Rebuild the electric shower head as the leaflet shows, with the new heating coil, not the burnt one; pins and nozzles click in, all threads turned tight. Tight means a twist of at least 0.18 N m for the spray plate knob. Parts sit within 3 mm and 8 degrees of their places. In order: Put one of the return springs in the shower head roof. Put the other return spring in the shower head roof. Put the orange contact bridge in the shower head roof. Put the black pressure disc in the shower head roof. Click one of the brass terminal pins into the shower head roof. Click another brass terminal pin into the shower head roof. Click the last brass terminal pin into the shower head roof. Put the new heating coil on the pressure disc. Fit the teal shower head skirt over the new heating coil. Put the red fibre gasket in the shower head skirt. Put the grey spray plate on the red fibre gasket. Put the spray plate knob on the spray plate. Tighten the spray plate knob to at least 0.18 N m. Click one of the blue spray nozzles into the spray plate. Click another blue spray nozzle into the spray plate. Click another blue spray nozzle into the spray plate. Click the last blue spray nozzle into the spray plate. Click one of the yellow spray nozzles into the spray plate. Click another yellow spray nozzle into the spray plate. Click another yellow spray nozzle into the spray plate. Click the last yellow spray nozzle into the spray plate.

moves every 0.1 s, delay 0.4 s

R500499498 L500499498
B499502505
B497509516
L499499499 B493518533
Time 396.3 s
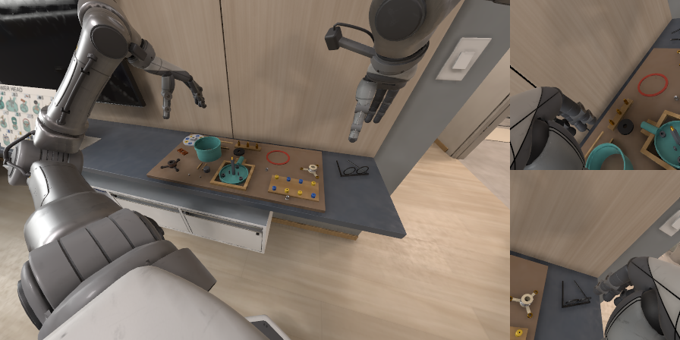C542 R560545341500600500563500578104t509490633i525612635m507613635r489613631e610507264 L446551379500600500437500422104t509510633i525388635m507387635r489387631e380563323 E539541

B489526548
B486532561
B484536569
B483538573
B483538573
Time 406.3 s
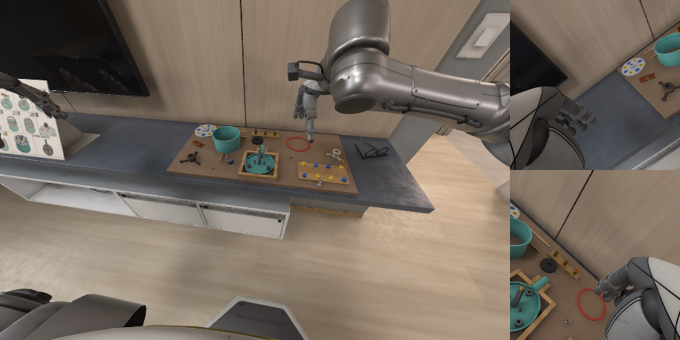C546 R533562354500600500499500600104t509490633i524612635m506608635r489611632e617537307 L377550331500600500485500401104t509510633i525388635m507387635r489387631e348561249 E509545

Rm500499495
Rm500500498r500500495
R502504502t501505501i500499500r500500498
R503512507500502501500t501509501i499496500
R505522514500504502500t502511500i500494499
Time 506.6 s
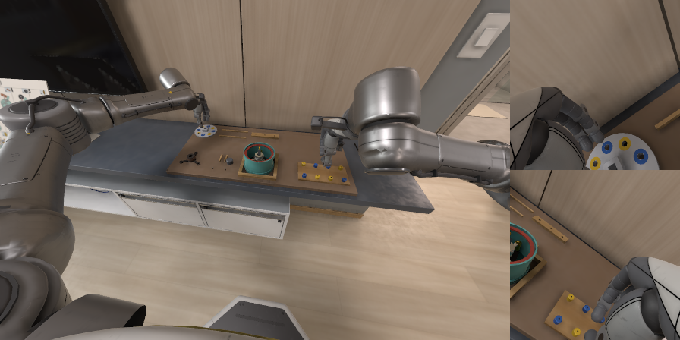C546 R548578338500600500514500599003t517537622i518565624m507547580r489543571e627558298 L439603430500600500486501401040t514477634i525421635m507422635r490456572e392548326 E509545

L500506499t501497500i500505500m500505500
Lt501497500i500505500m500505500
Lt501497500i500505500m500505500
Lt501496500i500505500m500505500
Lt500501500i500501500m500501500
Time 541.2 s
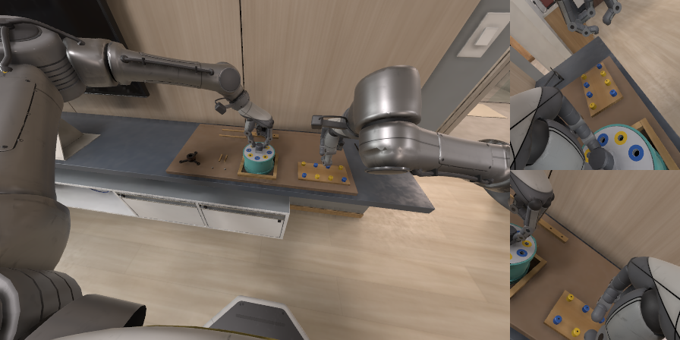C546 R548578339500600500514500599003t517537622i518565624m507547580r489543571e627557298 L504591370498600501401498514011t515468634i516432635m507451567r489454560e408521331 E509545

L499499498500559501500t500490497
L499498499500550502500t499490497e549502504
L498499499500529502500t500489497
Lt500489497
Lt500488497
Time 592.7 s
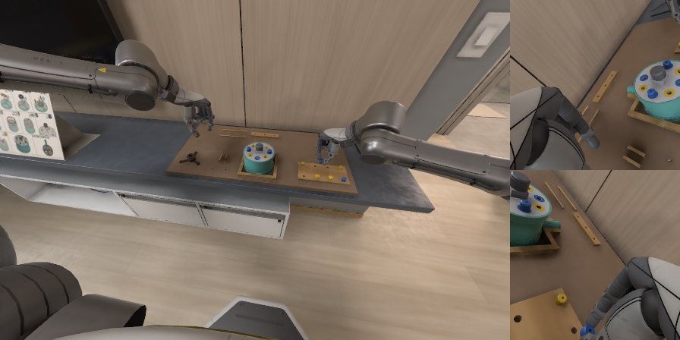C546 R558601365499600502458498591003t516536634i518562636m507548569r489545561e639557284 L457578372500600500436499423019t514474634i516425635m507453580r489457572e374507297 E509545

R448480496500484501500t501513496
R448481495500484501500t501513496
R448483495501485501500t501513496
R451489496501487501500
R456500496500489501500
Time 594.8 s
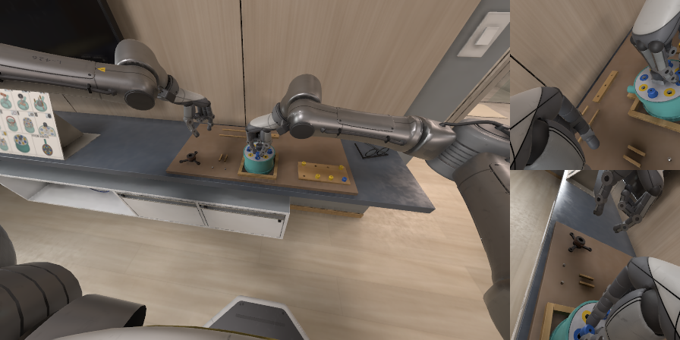C546 R502591361498600501415497553003t516536634i518562636m507549568r489547560e606552313 L457577372500600500436500423019t514474634i516425635m507453580r489457572e374507297 E509545

hold
hold
hold
Rt501506498i501493498
Rt500499500i500499500
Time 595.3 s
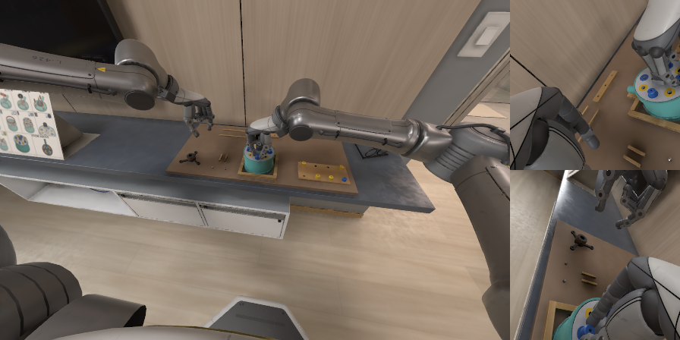C546 R502594361497600500415498553003t516536634i518562636m507549568r489547560e606554313 L457577372500600500436499423019t514474634i516425635m507453580r489457572e374507297 E509545

R501499499i500501500
hold
Rt500500499i500501500
R501498499t500499500i500501500
R501493499t499496500i499504500
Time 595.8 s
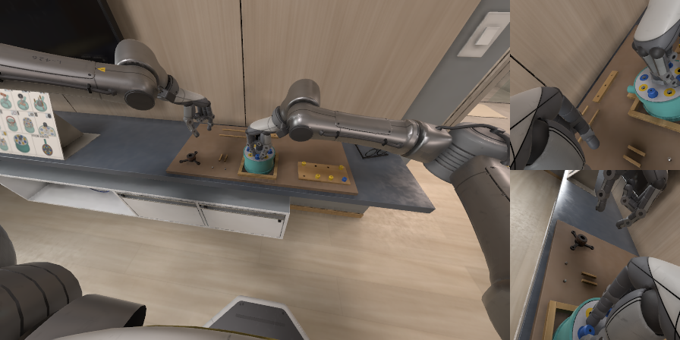C546 R502594361497600500415498553005t516535635i518563636m507549568r489547560e606554313 L457577372500600500436500423019t514474634i516425635m507453580r489457572e374507297 E509545

R501488499
R500490499t500498500i499504500m500499503r500499503
Rt500501500m500498505r500499506
R501499499m500499508r500499506
Rm500500505r500499506
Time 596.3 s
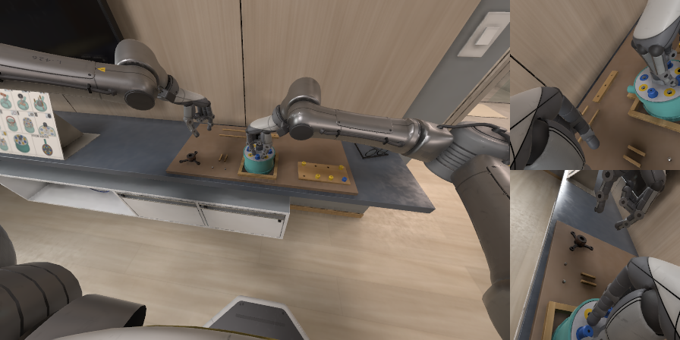C546 R502591361497600500415498553010t515531634i517567636m507549568r489547560e606553313 L457577372500600500436499423019t514474634i516425635m507453580r489457572e374507297 E509545

Rt500503500i500496500m499500507r500498506
R500500498500498499500t501506500i500493500
R500500499500497497500i501493500
R500500499t501505500i501492500
Rt501505500i501493500
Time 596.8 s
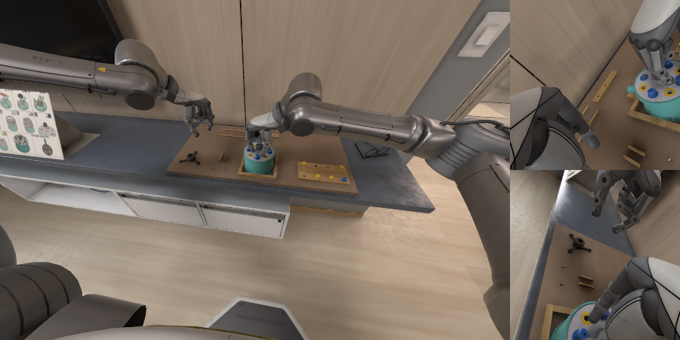C546 R502590361497600500415498553009t516533634i517568636m507547577r489544569e606552313 L457577372500600500436499423019t514474634i516425635m507453580r489457572e374507297 E509545

R500500498t501505500i501493499
R501502499t501505500
R501507499t501505500
R501511499t500503499i500496499
R501515499t501508497i501491497m500500498r500500498
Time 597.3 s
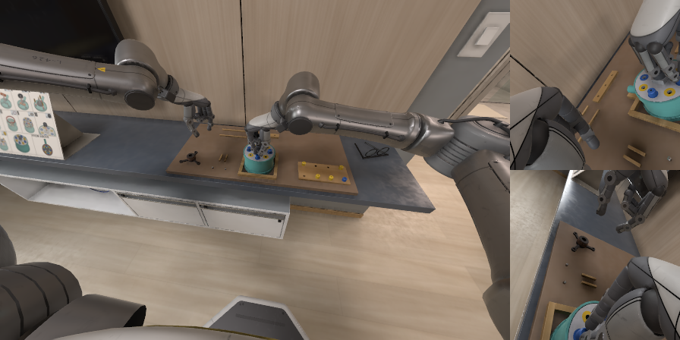C546 R502591361500600500414500551000t517540635i518558636m506547580r489544571e605551314 L457577372500600500436500423019t514474634i516425635m507453580r489457572e374507297 E509545

R501519499t501512495i502487495m501500496r500500497
R501518499t501514495i502487495r500500497
Rt501514496m500500497r500500497
R502518499t501514496m500500497r500500497
Rt501514496m500500497r500500497
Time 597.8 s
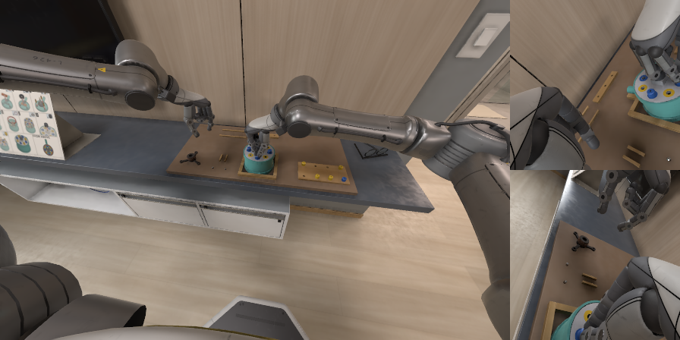C546 R502592362499600501414499551000t517542635i518554635m506547579r489544570e605553315 L457577372500600500436500423019t514474634i516425635m507453580r489457572e374508298 E509545

R502516499t501513496i502489496m500500497
R502506499t500507497i501496498m500500501r500501500
R503494499t499495499i499509500m500500505r500500504
R511485497500501500500t498487500i498519501m500500507r500500506
R523479495500503500500t498487500i498520500
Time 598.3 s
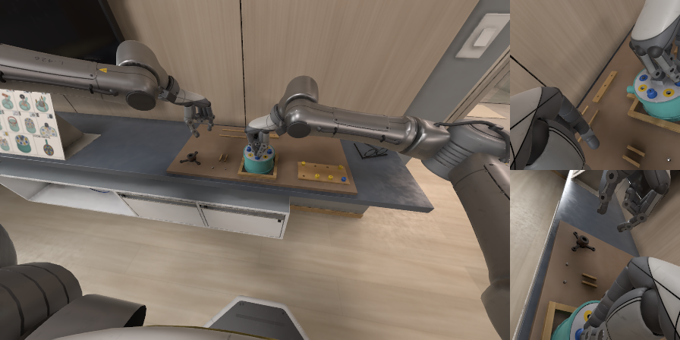C545 R502592362499600501414499551000t517542635i518554635m507547573r489544565e605553315 L457577373500600500436500423019t514474634i516425635m507453580r489457572e374508298 E509545

R539486491500508500500i499512500
R551497490500513500500
R558507491500516501500
R558509491500517501500e543503463
R558510491500519500500
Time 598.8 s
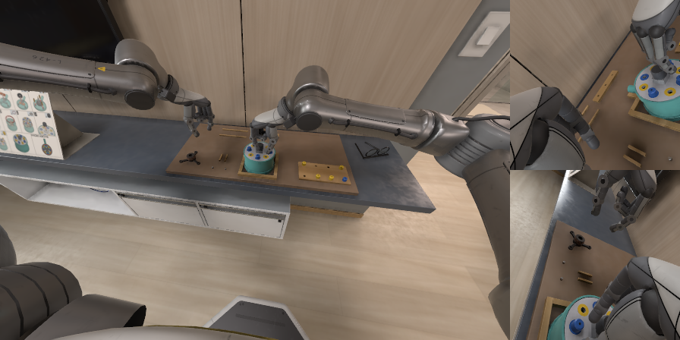C546 R511586359500600500417500555014t515530634i516573636m507547580r489544571e612549310 L457577372500600500436500423019t514474634i516425635m507453580r489457572e374507296 E509545

R557510490500520499500
R557511490500520500500
R557511491500520500500
R558512491500520500500
R557512491500518499500
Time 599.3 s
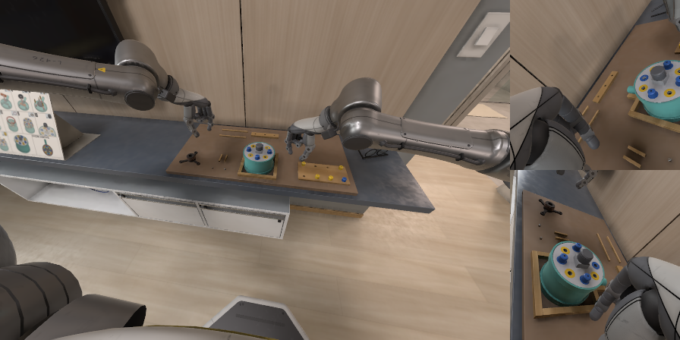C546 R540591355499600501438499579015t515529634i517573636m507547580r489544571e633551292 L457578372500600500436500423019t514474634i516425635m507453580r489457572e374507297 E509545

R555512491500516499500
R551513491500514500500
R540514493500511500500e512497472
R527513495500507499500
R512508497
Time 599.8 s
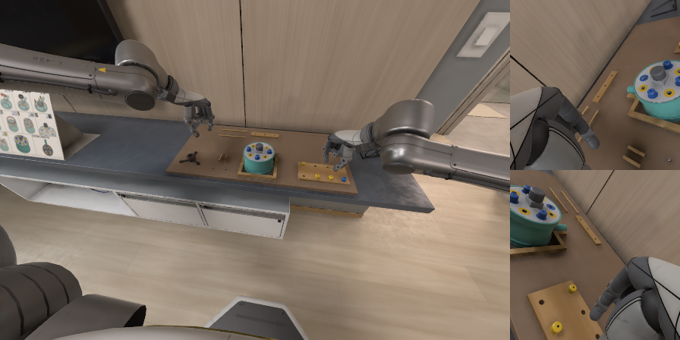C546 R569597352499600502467498594015t515529634i517573636m507547580r489544571e647552270 L457578372500600500436500423019t514474634i516425635m507453580r489457572e374507297 E509545

R503503499
hold
hold
R500499499
hold
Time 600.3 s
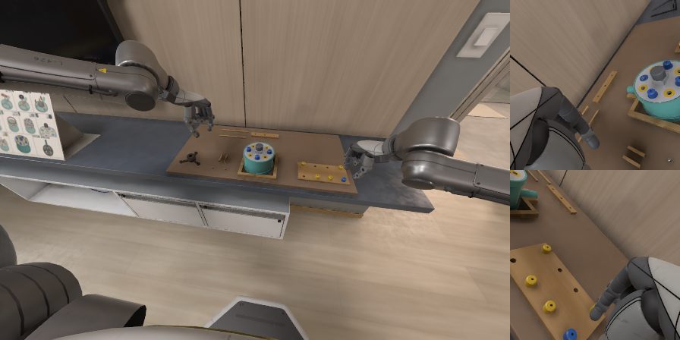C546 R581603350499600502478498598015t515529634i517573636m507547580r489544571e651551261 L457578372500600500436499423019t514474634i516425635m507453580r489457572e374507297 E509545

hold
R499499500
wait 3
R496509497
R492519496
R494521497
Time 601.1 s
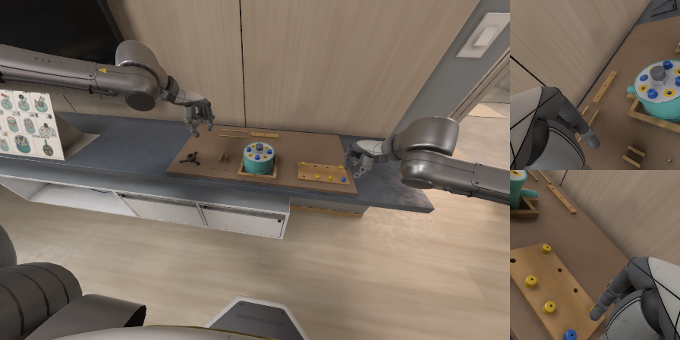C546 R581603350500600502478498598015t515529634i517573636m507547580r489544571e651551261 L457578372500600500436499423019t514474634i516425635m507453580r489457572e374507297 E509545

R497515499
R500508499
hold
hold
hold
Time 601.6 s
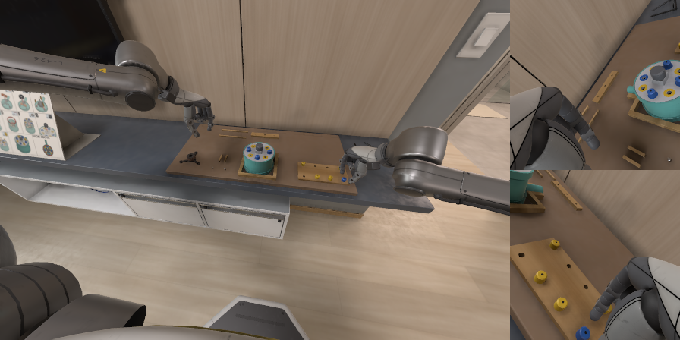C546 R579609349500600501478498598015t515529634i517573636m507547580r489544571e650556262 L457578372500600500436499423019t514474634i516425635m507453580r489457572e374507297 E509545

R500500499t500501500i500498500
Rt501504500i500495500
hold
R500500499500500500500t500504501i500494500
Ri500493500
Rt501504500i501493499
Rt501506500i501492500
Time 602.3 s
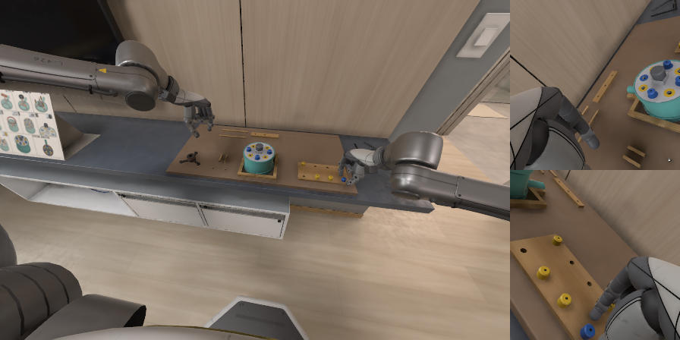C546 R579610349499600502478498597014t515530634i516573636m507547580r489544571e650557262 L457578372500600500436499423019t514474634i516425635m507453580r489457572e374508297 E509545

Rt501506500i501493500
Rt500502499i500498499
R500501499t501506498i501494497m500500499r500500499
Rt501511496i502490495m500500497r500500497
Rt501513496i502488496m500500496
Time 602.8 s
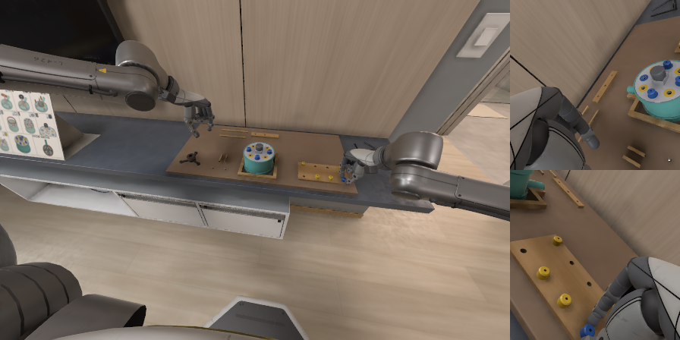C546 R579610349499600502478498598004t516535635i517564636m507547580r489544571e650557262 L457578372500600500436499423019t514474634i516425635m507453580r489457572e374508297 E509545

Rt501513496r500500497
R500498499t501513496m500500497r500500497
R500495499t501512496m500500497r500500497
R500492499t501510497i502490497m500500497r500500497
R499489500t500506499i501493498m500500497r500501497
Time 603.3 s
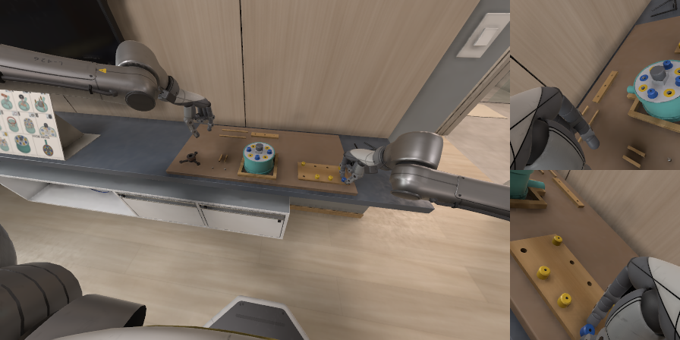C546 R579610349499600502478498598002t516536634i517562635m507547577r489544568e650557262 L457578372500600500436499423019t514474634i516425635m507453580r489457572e374508297 E509545

R494483502500498500500t500505499i501495498m500500497
R486477505500495500500t500505499m500501498r500501499
R472477511500490500500t500506498
R459482516500487500500t500506498
R452486519500484500500e479501542
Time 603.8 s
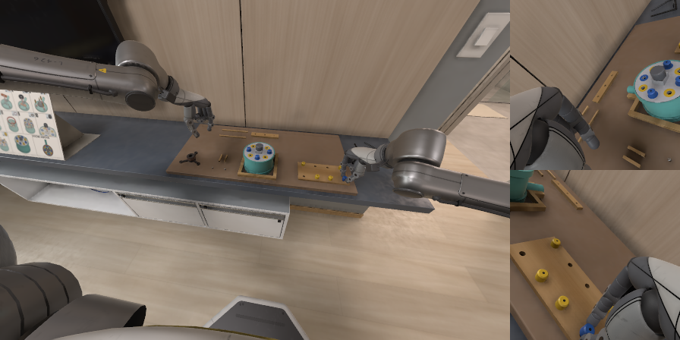C546 R579607349499600502478498597003t516536634i517563636m507547572r489545563e650555263 L457578372500600500436499423019t514474634i516425635m507453580r489457572e374508297 E509545

R451488520500483500500e476498543
R453489519501482500500t500506498i500494498m500499501r500500501 Le501500501
R453491518501481500500t501508498i501493498r500501500
R454490518501481501500t501509498i501492498m500500499r500501499
R455492518500481501500t501510497i502490497m500501498r500501498
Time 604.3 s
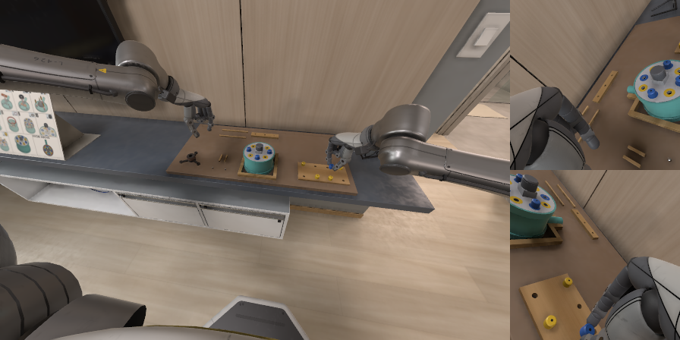C546 R561598357499600501458498591003t516536634i518563635m507548571r489545563e642553280 L457578372500600500436499423019t514474634i516425635m507453580r489457572e374508297 E509545

R454491519500481501500t501511497i502489496m500501497
R453492518501482500500t501512497i502488496r500500498
R453492519501482500500t501512497
R453491519501483501500t501512496m500500499
R454492518501485501500t501512496
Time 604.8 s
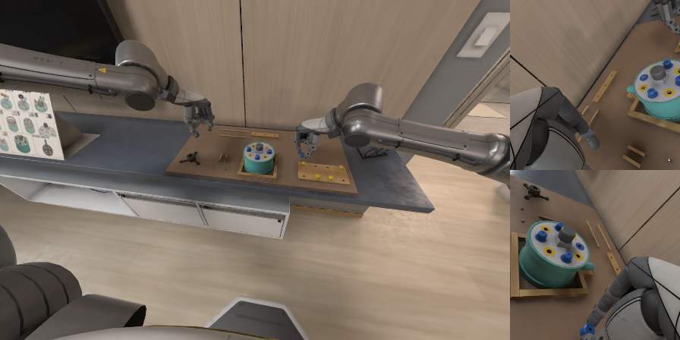C546 R539594365499600501432498574003t516536634i517563635m507548570r489546562e630552296 L457578372500600500436499423019t514474634i516425635m507453580r489457572e374507297 E509545

R458495516501488501500
R469500512500492500500t501511497
R482503507500495500500
R492504502
Rt501510497i501490496
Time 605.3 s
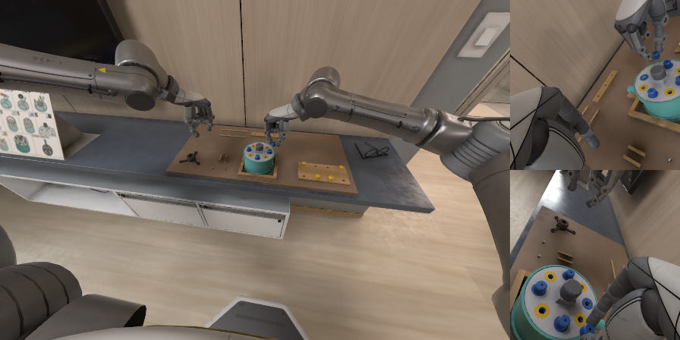C546 R513590376498600501412498547002t516537634i518563635m507549568r489546560e605550314 L457578372500600500436499423019t514474634i516425635m507453580r489457572e374507297 E509545

R501499499t500506498i500494498
Rt500505499i500495499m500500501r500500501
Rm500499502r500499502
Rm500499503r500499503
Ri501494498
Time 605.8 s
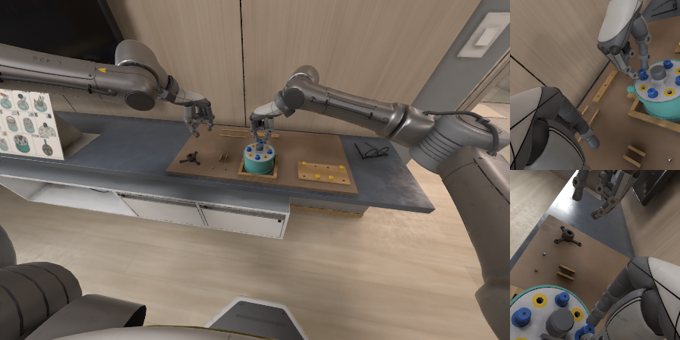C546 R505592379498600500409498541003t516536634i517562635m507549568r489546560e599551317 L457578372500600500436499423019t514474634i516425635m507453580r489457572e374507296 E509545

hold
hold
R502502499500500501500
R502504500499500501500
R502505500
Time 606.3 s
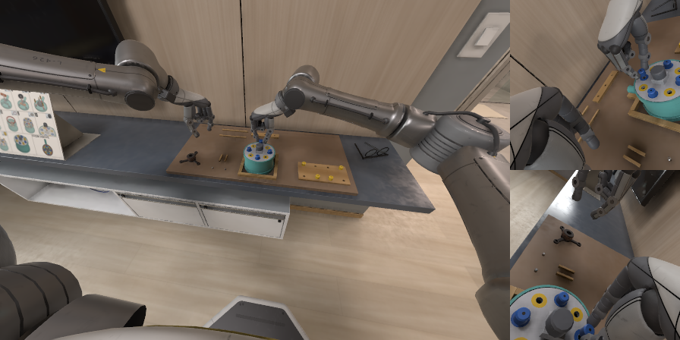C546 R505591379498600500409498542003t516536635i517563636m507547571r489545563e599551317 L457578372500600500436500423019t514474634i516425635m507453580r489457572e374507296 E509545

R501505499
hold
hold
hold
Rt501504499i501496499m500500501
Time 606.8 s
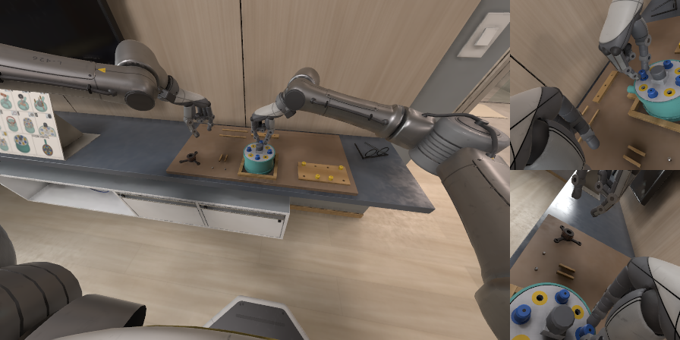C546 R506593379497600499409498542003t516536635i517563636m507548571r489545563e600552317 L457578372500600500436499423019t514474634i516425635m507453580r489457572e374507296 E509545

Rt500501500i500499500m500500501
Rt500499500i500501500m500500499
Rm500500499
Rt500499500
R500498499t500499500i500501500
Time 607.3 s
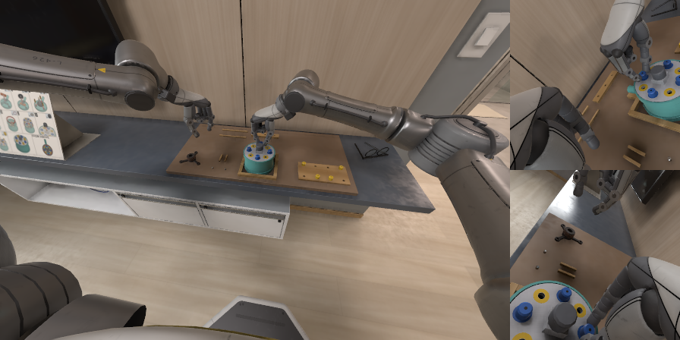C546 R506594379497600499409498542003t516536635i517563636m507548571r489545563e600553317 L457578372500600500436499423019t514474634i516425635m507453580r489457572e374507296 E509545

R500493499t499497500i499503500
R501488499t499497500i499504500
R501490499t500498500m500500502r500499502
Rm499501504r500499505
Rt500501500m499500505r500499506
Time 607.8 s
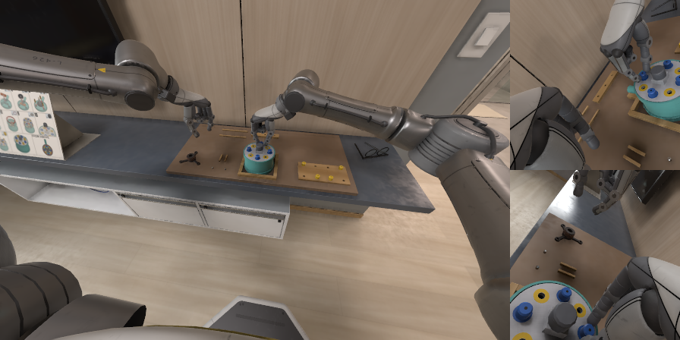C546 R506594379497600499409498542006t516534635i517565636m507548571r489545563e600553317 L457578372500600500436500423019t514474634i516425635m507453580r489457572e374507296 E509545

Rm500501504r500499505
Rt501504500i501497500m500499506r500499503
R500499498500498499500t501507500i501493500r500500502
R499500498501497498500
R499500499501498498500t501506500i500493500
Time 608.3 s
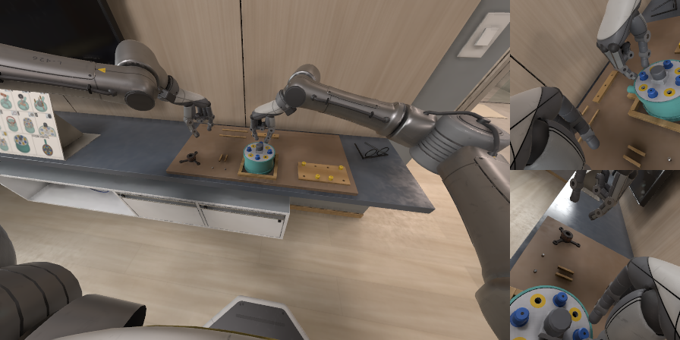C546 R506591379497600499409498542010t515532635i516569636m507548574r489544568e599551317 L457578372500600500436500423019t514474634i516425635m507453580r489457572e374507296 E509545

Rt501506500i500493500
R501500499t501506499i501493499
R501502499t501503499i501496499
R501506499t500505498i501493498m500500499r500500499
R501511499t501509497i502489496m500500497r500500497
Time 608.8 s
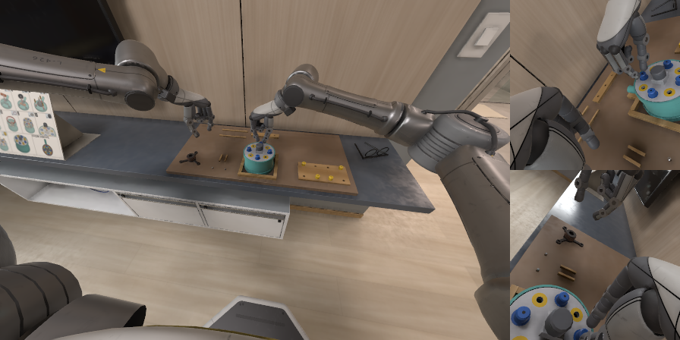C546 R505591379499600500408499539000t517539635i517562636m507547580r489544571e598551317 L457578372500600500436500423019t514474634i516425635m507453580r489457572e374507296 E509545

R501515498t501512496i502486495m500500496
R501519499t501512496r500500497
R501519499t501512496i502488495m500500497r500500497
Rt501512496m500500497r500500497
Rt501512496m500500497r500500497
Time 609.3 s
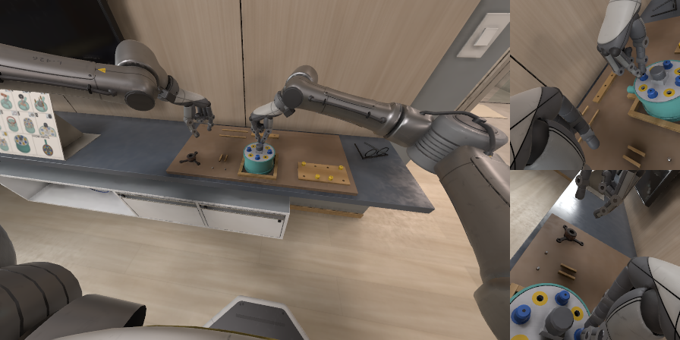C546 R505592380500600501408499539000t517543634i518556636m507547579r489544570e598551318 L457578372500600500436500423019t514474634i516425635m507453580r489457572e374507297 E509545

Rt501511496m500500497r500501497
R501517499t501511497m500500497
R501506499t500505498i501495498m500500501r500500501e500500500
R502495499t498493500i499508500m500500505r500499505e502493499
R509486497499503500500t497485500i498516500m500500507r500499506
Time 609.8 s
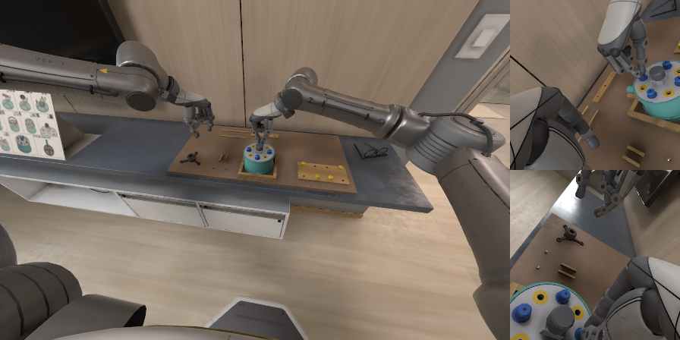C545 R505593381499600501408499539000t518544634i518556635m507547573r489544565e598552319 L457578373500600500436500423019t514474634i516425635m507453580r489457572e374508298 E509545

R520480494500508500500t497485501i498516500m500500506r500500506
R533487489501514501500m500500502
R543502488501518501500m500500502
R545512489500520501500
R542514490500520501500
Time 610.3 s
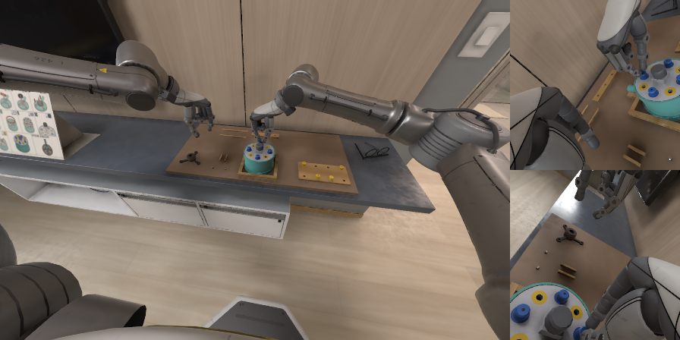C546 R507590379500600500409500540000t517538634i517562635m507547577r489543568e599549317 L457578372500600499436499423019t514474634i516425635m507453580r489457572e374507296 E509545

R540514490500520500500
R541515489500520500500
R543516489500520500500
R542517489500518500500
R534518492500514500500
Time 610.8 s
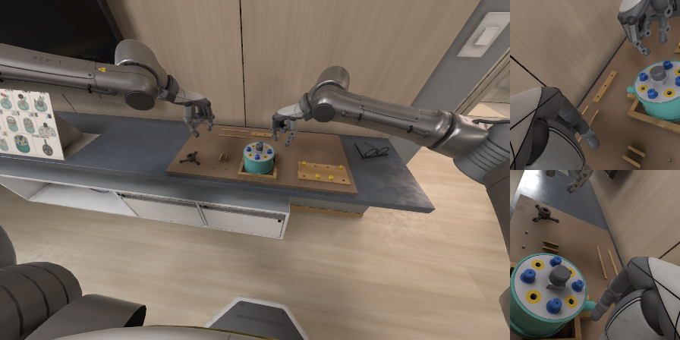C546 R526591375499600501425498566015t515528634i516573635m507547580r489544572e617550306 L457577372500600500436500423019t514474634i516425635m507453580r489457572e374507296 E509545

R523517494500509500500e512508486
R511511497
R503504498
hold
hold
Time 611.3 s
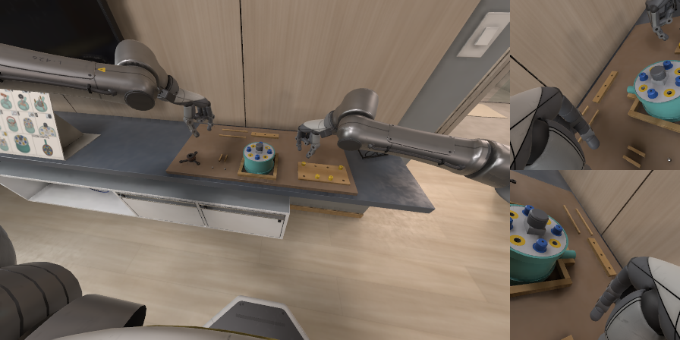C546 R547601370498600502452498588015t515528634i516573635m507547581r489544572e632557293 L456577372500600500436500423019t514474634i516425635m507453580r489457572e374507297 E509545

hold
hold
R497509497
R494518496
R495520496
R498515498
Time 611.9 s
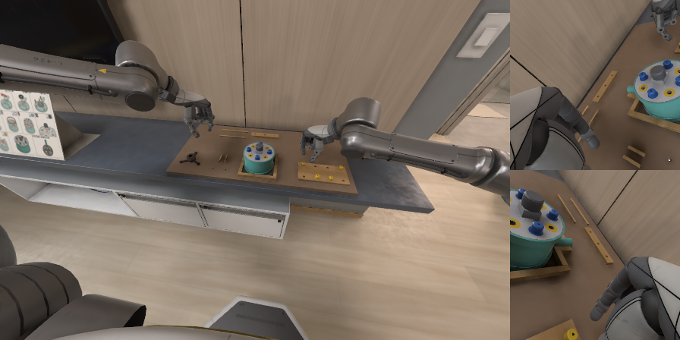C546 R549603370499600502453498588015t515528634i516573635m507547581r489544572e632557292 L457578372500600500436499423019t514474634i516425635m507453580r489457572e374507297 E509545

R500508499
hold
hold
hold
Rt501505500i500497500
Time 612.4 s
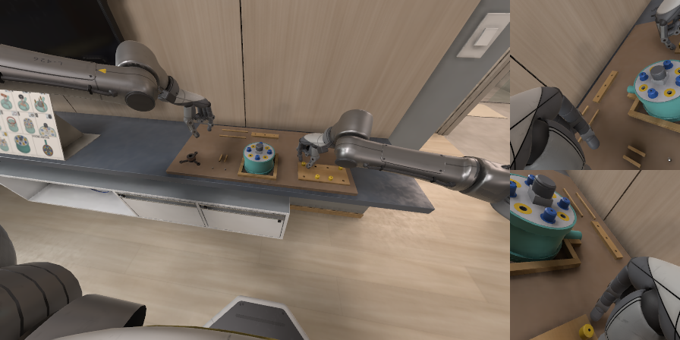C546 R547610369499600502453498588015t515528634i516573635m507547581r489544572e631563292 L457578372500600500436499423019t514474634i516425635m507453580r489457572e374507297 E509545

Rt501506500i500496500
Ri500496500
R500501499t501506500i500495500
Rt501505500i501495500
Rt501506499i501495500
Rt501507499i500495500
Ri500495500
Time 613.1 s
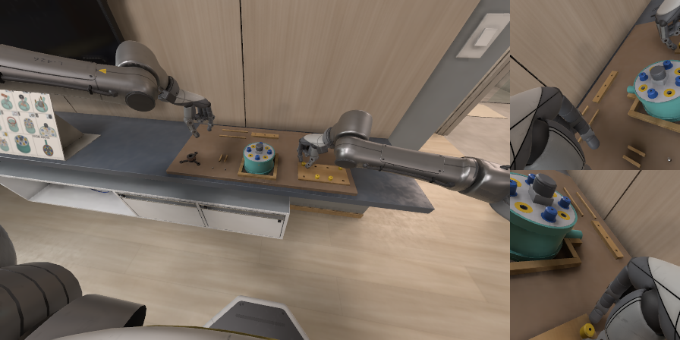C546 R547610369499600502453498588009t515532635i516568635m507547580r489544572e631563293 L457578372500600500436500423019t514474634i516425635m507453580r489457572e374507297 E509545

Rt500503499i500498499
Rt501507498i501494498m500500498r500500498
Rt501512496i502490496m500500496r500500497
Rt501513496i502489496r500500497
R500499499t501513496i502489496m500500497r500500497
